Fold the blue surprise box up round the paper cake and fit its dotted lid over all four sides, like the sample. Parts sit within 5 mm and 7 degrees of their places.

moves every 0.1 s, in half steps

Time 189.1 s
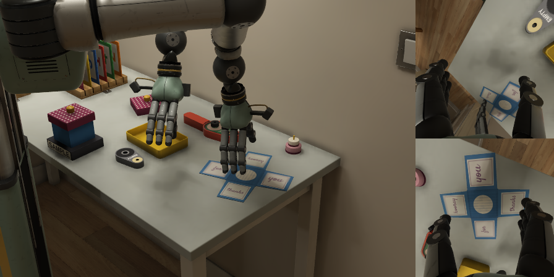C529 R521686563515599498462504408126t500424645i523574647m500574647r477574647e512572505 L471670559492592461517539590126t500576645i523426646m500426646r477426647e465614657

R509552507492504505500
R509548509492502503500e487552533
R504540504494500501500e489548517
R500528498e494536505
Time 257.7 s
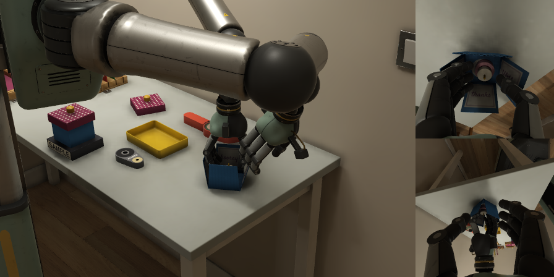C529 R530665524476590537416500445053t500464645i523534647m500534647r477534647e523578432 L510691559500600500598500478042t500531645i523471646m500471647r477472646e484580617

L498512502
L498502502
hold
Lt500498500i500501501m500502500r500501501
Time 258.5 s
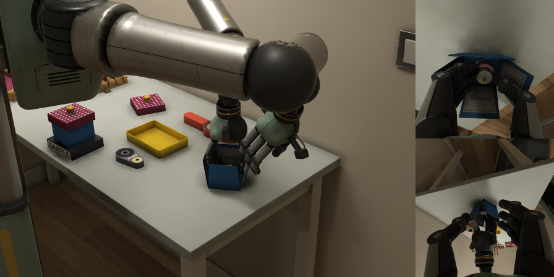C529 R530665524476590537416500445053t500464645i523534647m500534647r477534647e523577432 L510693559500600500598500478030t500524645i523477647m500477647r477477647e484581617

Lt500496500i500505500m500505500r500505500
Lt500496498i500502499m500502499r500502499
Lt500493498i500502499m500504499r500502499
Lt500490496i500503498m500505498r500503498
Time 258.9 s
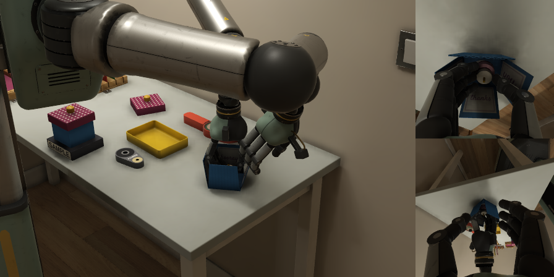C529 R530665524476590537416500445053t500464645i523534647m500534647r477534647e523577432 L510693559500600500598500478026t500521645i523481646m500478647r477481646e484581617

Lt500492497
Lt500492497i500503499m500508498r500503499
Lt500494498m500509498
hold
hold
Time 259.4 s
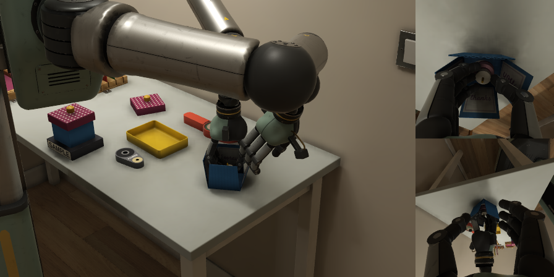C529 R530665524476590537416500445053t500464645i523534647m500534647r477534647e523577432 L510693559500600500598500478025t500519644i523484645m500477647r477484645e484581617

L498496502
L498492500
L494494499
L492496497
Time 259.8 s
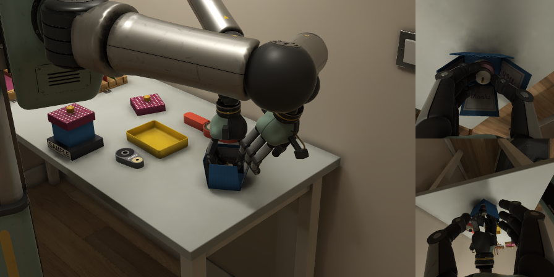C529 R530665524476590537416500445053t500464645i523534647m500534647r477534647e523578432 L509692559500600500598500478025t500519644i523484645m500477647r477484645e484581617

L490498497
L490498497
L494502499
L496504502
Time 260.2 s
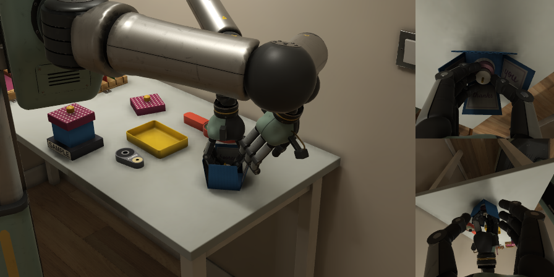C529 R530665524476590537416500445053t500464645i523534647m500534647r477534647e523577432 L508692558500600500598500478025t500519644i523484645m500477647r477484645e484581617

L496504502t500495499m500510497
L498504502t500496499m500508498
Lt500499499m500503499
Lt500500499m500499500
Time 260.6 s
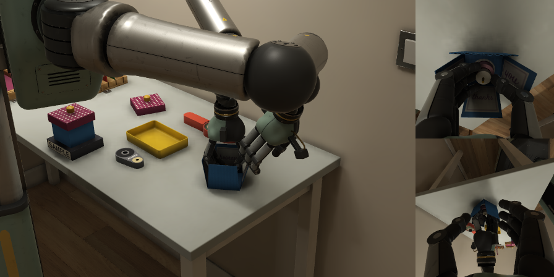C529 R530665524476590537416500445053t500464645i523534647m500534647r477534647e523577432 L508693558500600500598500478025t500520644i523484645m500477647r477484645e484582617

L496500500i500499500r500499500
Lt500501500i500498500m500498500r500498500
hold
Lt500503500i500496500m500497500r500496500
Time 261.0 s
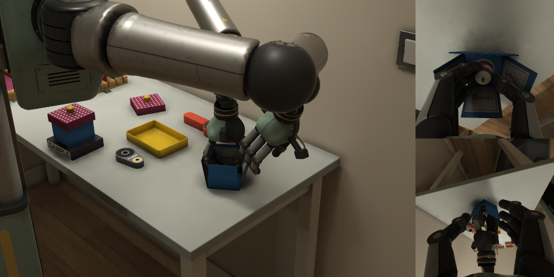C529 R530665524476590537416500445053t500464645i523534647m500534647r477534647e523578432 L508693558500600500598500478028t500521644i523483645m500475647r477483645e484582617

Lt500508501i500492501m500494500r500491501
Lt500508501i500491501r500490501
Lt500507501i500492501m500497500r500492501
Lm500501500r500495501
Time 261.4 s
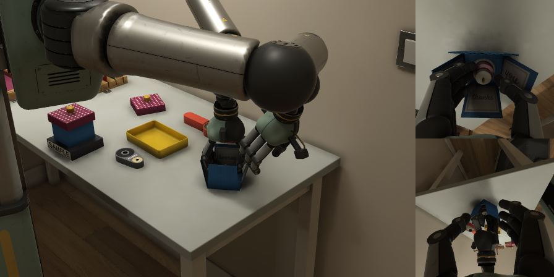C529 R530665524476590537416500445053t500464645i523534647m500534647r477534647e523577432 L508693558500600500598500478040t500528645i523475646m500470647r477474646e484582617

Li500497501
L498494502m500501500
L498478502t500502500
L498456500i500499500r500499500
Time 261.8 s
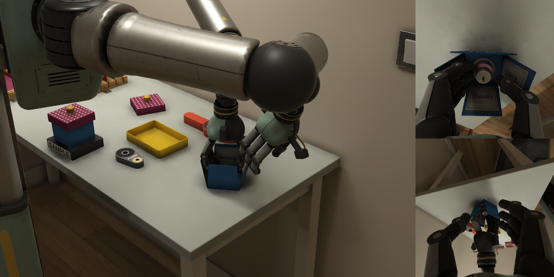C529 R530665524476590537416500445053t500464645i523534647m500534647r477534647e523578432 L508692558500600500598500478041t500529645i523472647m500471647r477472646e484581617

L498428500t500501500
L498408500
L496400502e493432509
L496406502
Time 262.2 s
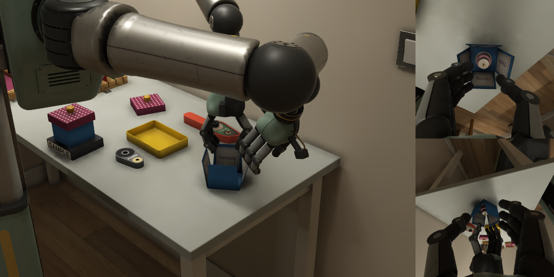C529 R530665524476590537416500445053t500464645i523534647m500534647r477534647e523578432 L508676558500600500598500478042t500530645i523471647m500471647r477471646e483569620

L496440500
L498480500
hold
hold
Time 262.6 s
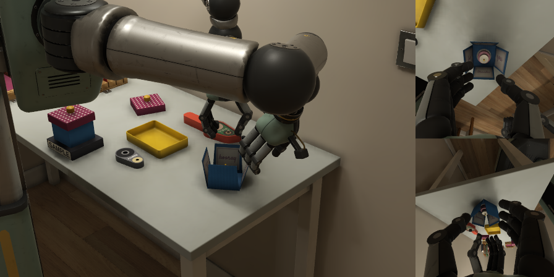C529 R530665524476590537416500445053t500464645i523534647m500534647r477534647e523578432 L508666558500600500598500478042t500530645i523471647m500471647r477471646e482564621

hold
hold
L487502513494488497500t500502500i500498500m500498500r500498500
L478506524486476497500t500505500i500495500m500495500r500495500
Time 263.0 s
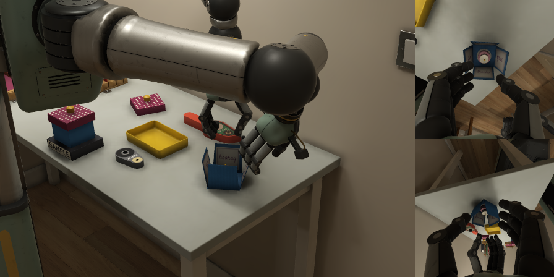C529 R530665524476590537416500445053t500464645i523534647m500534647r477534647e523578432 L507666559501600498598499482042t500531645i523471647m500471647r477471646e481564623

L474510528482472496500
L473510530482470496500
L474508528482470496500
L474508526482470496500
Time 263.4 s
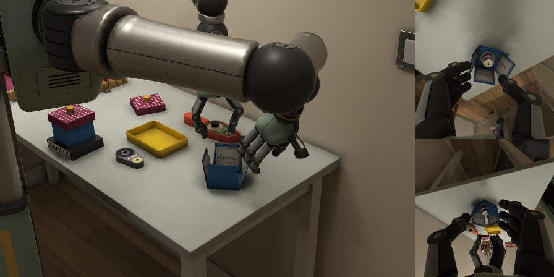C529 R530665525476590537416500445053t500464645i523534647m500534647r477534647e523578432 L503668564504599487600496502050t500535645i523467646m500466647r477467646e471570639

L474510526484470497500
L474510526484472497500
L474510526482472496500
L474508526482470496500
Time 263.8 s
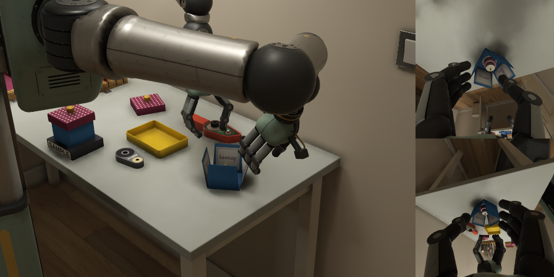C529 R530665524476590537416500445053t500464645i523534647m500534647r477534647e523578431 L497671570512596475596496528051t500535645i523466646m500466647r477467646e458576651

L474510528484470497500
R496504504 L474512526484472495500
R484532519500498500500 L476516524484474495500
R473560538500496500500 L478524522486476497500
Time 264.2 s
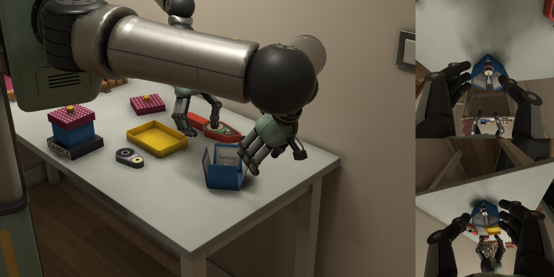C529 R528668526476590537417500445053t500464645i523534647m500534647r477534647e524580433 L492673576521592467587498549051t500535645i523466646m500466647r477467646e442582661

R468572545500494500500 L482546519490482499500e456528516
R470570544500496500500 L489560515494490499500e473534506
R480544526500498500500 L493542507e486522505
hold
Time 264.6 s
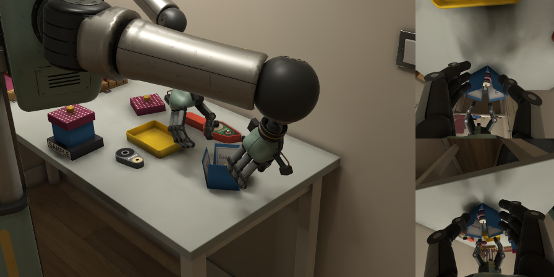C529 R523682535474590535419500442053t500464645i523534647m500534647r477534647e527588443 L490684579524590464582500557051t500535645i523466646m500466647r477467646e435588664

L496498498500500498500
R498498496
hold
hold
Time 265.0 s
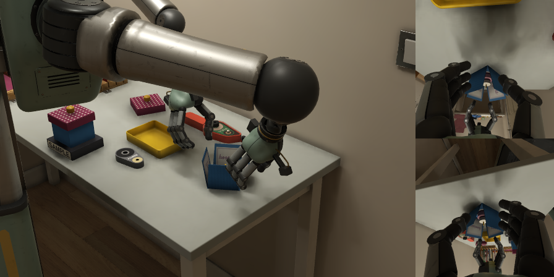C529 R523682535475590536419500442053t500464645i523534647m500534647r477534647e527588443 L490683579525590464582499557051t500535645i523466646m500466647r477467646e434588664

hold
hold
R498498498 L498498496
hold
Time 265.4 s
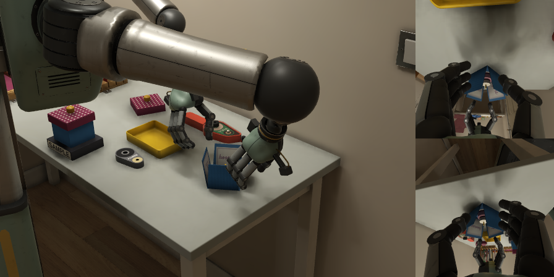C529 R523682535475590535419500442053t500464645i523534647m500534647r477534647e527588443 L490683579525590464582500557051t500535645i523466646m500466647r477467646e434588664

hold
L500498498
hold
hold
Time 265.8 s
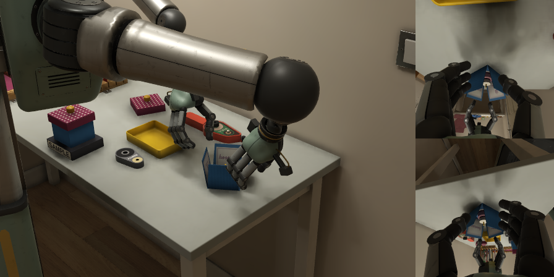C529 R523682535475590535419500442053t500464645i523534647m500534647r477534647e527588443 L490683579525590464582500557051t500535645i523466646m500466647r477467646e435588664

R487512515 L508512481
R473526530 L517524463
R469526535 L523524460
R471516538 L525516462
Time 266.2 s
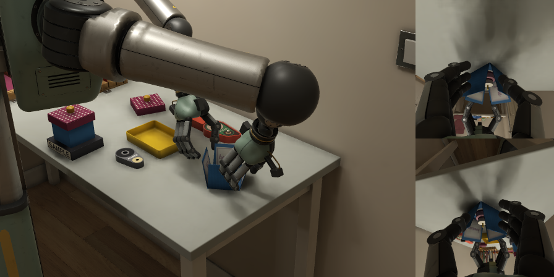C529 R518687541475590535419500442053t500464645i523534647m500534647r477534647e528591448 L494688571525590464582500557051t500535645i523466646m500466647r477467646e442592660

R473506534 L523506466500498500500
R476500526 L516498471
R482498519 L512498479500500500500
R487498513 L507498487
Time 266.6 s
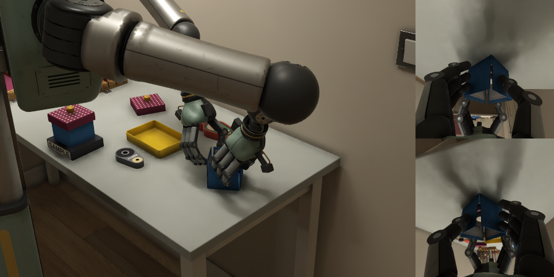C529 R514687547475590535419500442053t500464645i523534647m500534647r477534647e529593453 L498688566525590464582500557051t500535645i523466646m500466647r477467646e449594655

L503498492
R498498498 L498500500
R511498483 L487500517e487492509
R523496466 L473494534
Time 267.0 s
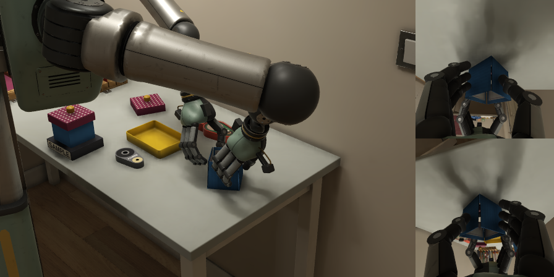C529 R515687546475590535419500442053t500464645i523534647m500534647r477534647e529593453 L497689567525590464582500557051t500535645i523466646m500466647r477467646e449593656

R537478447e494472455 L462474551
R541454439 L455454558
R539434443 L455436554
R532428451 L462428547
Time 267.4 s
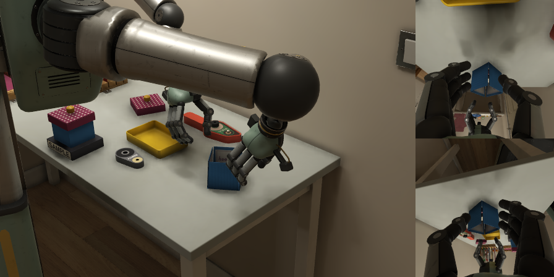C529 R524676533475590536419500442053t500464645i523534647m500534647r477534647e526586441 L488677580525590464582500557051t500535645i523466646m500466647r477467646e433586664

R536422451 L466422547
R532428455 L468428541
R518454473 L480454524
R505484492 L491484507
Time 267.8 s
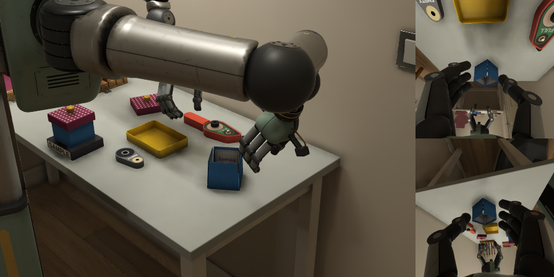C529 R529664525475590536418500442053t500464645i523534647m500534647r477534647e523578433 L483665588525590464582500557051t500535645i523466646m500466647r477466646e419578669

hold
R500500500
hold
hold
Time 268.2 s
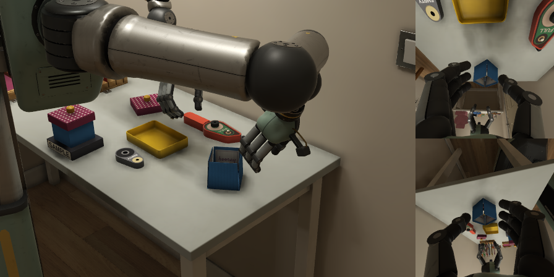C529 R530664525474590536419500442053t500464645i523534647m500534647r477534647e523578433 L483665588525590464582500557051t500535645i523466646m500466647r477466646e419578669

hold
hold
Lt500503501i500496501m500498500r500496501
Lt500512503i500484502m500488502r500482502
Lt500524504i500455497m500474503r500461499
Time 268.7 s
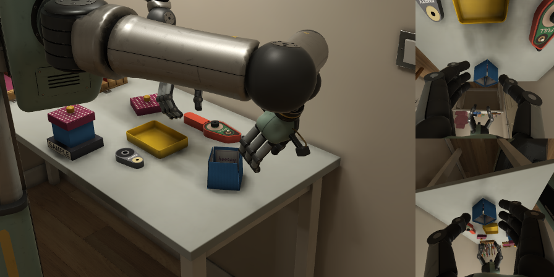C529 R530664525475590536419500442053t500464645i523534647m500534647r477534647e523578433 L483665588525590464582500557056t500538646i523462648m500464647r477462648e419578669

Lt500534501i500449492m500466500r500445489
Lt500532498i500450482m500471498r500455487
Lt500521497i500475488r500471487
Lt500511497i500487491m500492498r500484489
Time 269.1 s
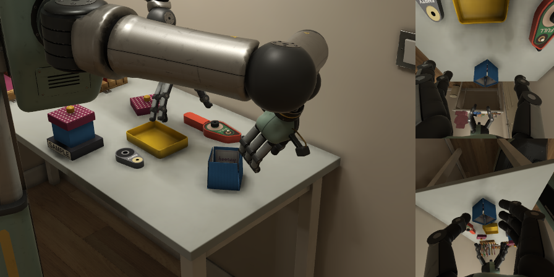C529 R529664525475590536419500442053t500464645i523534647m500534647r477534647e523578433 L483665588525590464582500557125t500571647i523406636m500429648r477407637e419578669

Li500491493r500490492
Lr500495496
L499500508502504498500t500498499m500503500r500496496
L502502526508510495500t500494499m500507499e492490501
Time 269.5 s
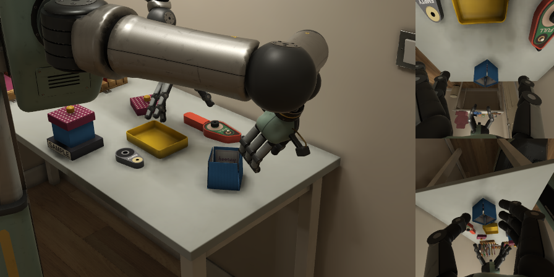C529 R530664525475590536419500442053t500464645i523534647m500534647r477534647e523578433 L483665588525590465583499556126t500575646i523398630m500427647r477399631e419578669

L502506544517518491500t500491499m500510499
R498500500 L501508556523522490500t500490499m500510499r500499499
L499510564525526492500t500490500m500510500
L498508568525526492500t500492500m500510500
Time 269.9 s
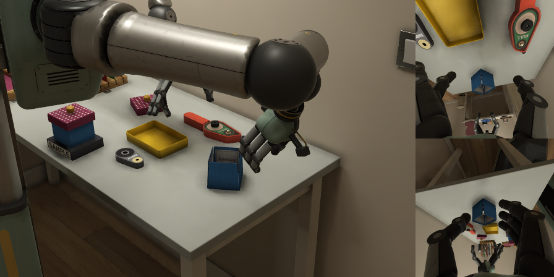C529 R529664525475590536419500442053t500464645i523534647m500534647r477534647e523578433 L484667598526593473589488543109t500565645i523398629m500438646r477398629e415576669

L494510568525526490500t500493500m500511500
L490510567525528492500t500494499m500512500
L486508565527528494500t500494499m500512500
L482508567527526494500t500493499m500512500
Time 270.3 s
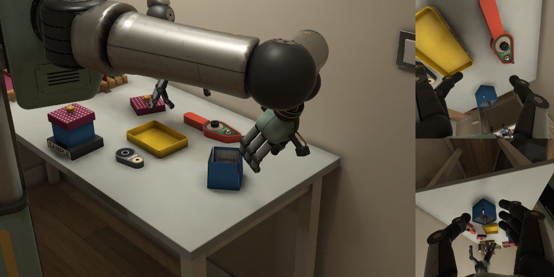C529 R529664525475590536419500442053t500464645i523534647m500534647r477534647e523578433 L483670616528595487595475517086t500556645i523398629m500453646r477397629e408576670

L478510566524526496500t500492500m500512500
L476510566526526496500t500491500m500512500
L472510566526528496500t500491500m500512500e460496497
L469510564526528498500t500491500m500511500
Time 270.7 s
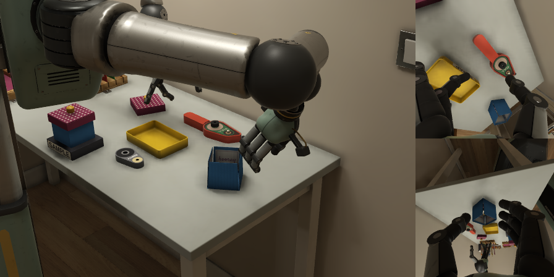C529 R530664525475590536419500442053t500464645i523534647m500534647r477534647e523578433 L478672632529596499595471491064t500548645i523398629m500466646r477397629e398576670

L467508563526528500500t500491500m500505500
L461510563528528500500t500491500m500505500
L459510561526526500500t500490500
L455510560526526502500t500489500m500502500
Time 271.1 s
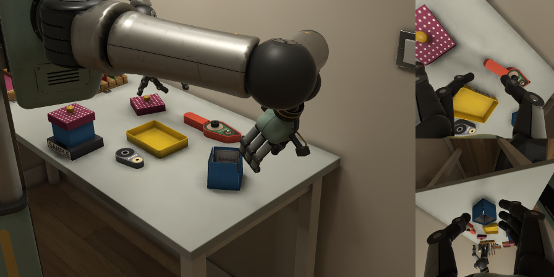C529 R529664525475590536419500442053t500464645i523534647m500534647r477534647e523578433 L470675646531594512591475466047t500538645i523398629m500473646r477397629e385576668

L451510558526528502500t500499500m500502500
L449510556528528504500t500497499i500502502m500507498r500502502
L447508554528526504500t500498500i500499500m500500501r500500501
L443510553528526506500t500495500m500499500
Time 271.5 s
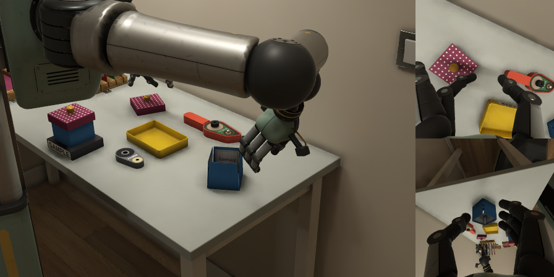C529 R529664525475590536419500442053t500464645i523534647m500534647r477534647e523578433 L459677660532592524582487444038t500534645i523398630m500477646r477398630e371576664

L444508545526524506500e438500471
L451508538522520506500t500495500m500498500
L468504523514512503500t500498500i500500499m500504499
Li500499499m500499500
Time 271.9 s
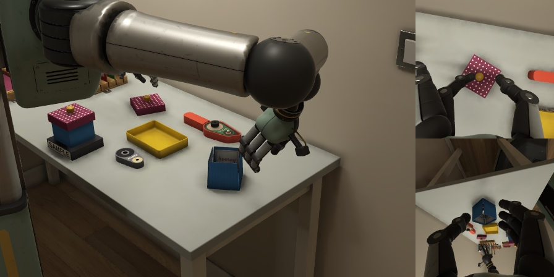C529 R529664525475590536419500442053t500464645i523534647m500534647r477534647e524577433 L449679669532589533573500431036t500529645i523399630m500475646r477399631e360576658

L496498500502502500500t500499500i500498498r500498498
L500498498i500498498
Li500497497
hold
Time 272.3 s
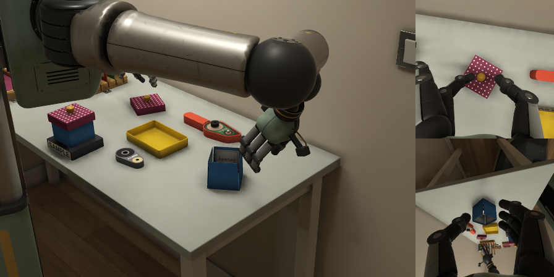C529 R529664525475590536419500442053t500464645i523534647m500534647r477534647e524577433 L449679669532588534572500431037t500528645i523400632m500474646r477399631e360576658

hold
L490524501
L483548507
L488552505
